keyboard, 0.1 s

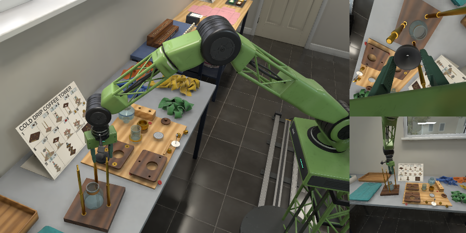R -191 920 845, 1 100 1, -89 1 -45, 55. Base. Camera 1189, 7 63 78, 99 -10 0

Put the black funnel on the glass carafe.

> a12 f12 s11 x10
